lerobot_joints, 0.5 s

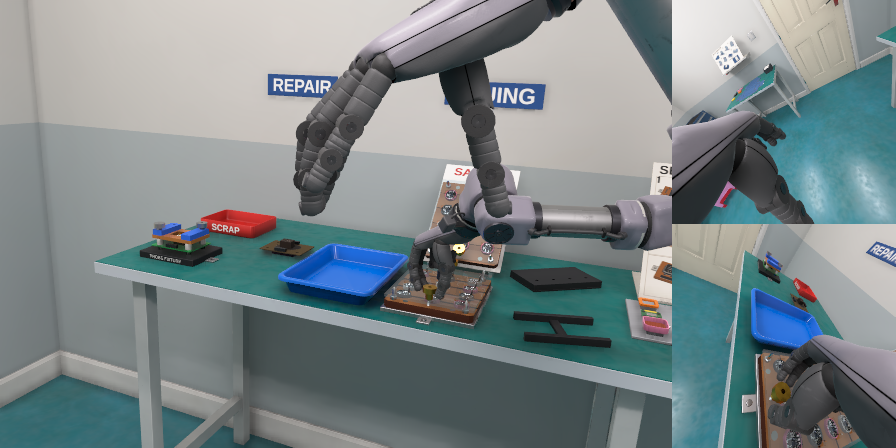R joints 5 0 84 -31 -69 59, 485 -349 58, -1 0 -100, 61 -80 -1, 33, tips 15 23 124, 23 71 125, 5 71 125, -11 40 65, -27 38 58. L joints 34 -2 107 -2 -103 -1, 579 259 347, 0 0 -100, -100 0 0, 96, tips 15 12 123, 26 -105 124, 5 -106 125, -16 -106 122, -40 -102 103. Torso joints 552. Base. Camera 604 625 421, 6 -97 -25, -100 -7 4
{"right_j1.pos": 5.4, "right_j2.pos": -0.2, "right_j3.pos": 84.1, "right_j4.pos": -30.9, "right_j5.pos": -68.6, "right_j6.pos": 58.7, "right_grip.pos": 34, "right_thumb_x.pos": 14.7, "right_thumb_y.pos": 23.0, "right_thumb_z.pos": 124.0, "right_index_x.pos": 22.6, "right_index_y.pos": 70.6, "right_index_z.pos": 125.1, "right_middle_x.pos": 5.0, "right_middle_y.pos": 71.1, "right_middle_z.pos": 124.8, "right_ring_x.pos": -11.3, "right_ring_y.pos": 40.3, "right_ring_z.pos": 64.8, "right_little_x.pos": -27.2, "right_little_y.pos": 38.2, "right_little_z.pos": 58.1, "left_j1.pos": 33.5, "left_j2.pos": -2.4, "left_j3.pos": 106.8, "left_j4.pos": -2.3, "left_j5.pos": -103.4, "left_j6.pos": -0.7, "left_grip.pos": 100, "left_thumb_x.pos": 15.0, "left_thumb_y.pos": 12.0, "left_thumb_z.pos": 123.1, "left_index_x.pos": 25.9, "left_index_y.pos": -105.4, "left_index_z.pos": 124.4, "left_middle_x.pos": 5.0, "left_middle_y.pos": -106.2, "left_middle_z.pos": 125.3, "left_ring_x.pos": -16.1, "left_ring_y.pos": -106.3, "left_ring_z.pos": 121.7, "left_little_x.pos": -39.7, "left_little_y.pos": -102.0, "left_little_z.pos": 103.2, "t1.pos": 552.2, "forward.pos": 0.0, "left.pos": 0.0, "turn_left.pos": 0.0}

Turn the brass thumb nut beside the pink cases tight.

{"right_j1.pos": 0.7, "right_j2.pos": 17.0, "right_j3.pos": 94.4, "right_j4.pos": 24.9, "right_j5.pos": -58.9, "right_j6.pos": -12.9, "right_grip.pos": 34, "right_thumb_x.pos": 14.9, "right_thumb_y.pos": 23.2, "right_thumb_z.pos": 124.0, "right_index_x.pos": 22.7, "right_index_y.pos": 70.4, "right_index_z.pos": 125.1, "right_middle_x.pos": 5.0, "right_middle_y.pos": 71.0, "right_middle_z.pos": 124.7, "right_ring_x.pos": -11.4, "right_ring_y.pos": 39.8, "right_ring_z.pos": 65.8, "right_little_x.pos": -27.4, "right_little_y.pos": 37.9, "right_little_z.pos": 59.4, "left_j1.pos": 33.6, "left_j2.pos": -2.4, "left_j3.pos": 106.8, "left_j4.pos": -2.5, "left_j5.pos": -103.3, "left_j6.pos": -0.7, "left_grip.pos": 100, "left_thumb_x.pos": 15.0, "left_thumb_y.pos": 12.0, "left_thumb_z.pos": 123.1, "left_index_x.pos": 25.9, "left_index_y.pos": -105.4, "left_index_z.pos": 124.4, "left_middle_x.pos": 5.0, "left_middle_y.pos": -106.2, "left_middle_z.pos": 125.3, "left_ring_x.pos": -16.1, "left_ring_y.pos": -106.3, "left_ring_z.pos": 121.7, "left_little_x.pos": -39.7, "left_little_y.pos": -102.0, "left_little_z.pos": 103.2, "t1.pos": 552.2, "forward.pos": 0.1, "left.pos": 0.0, "turn_left.pos": 0.0}
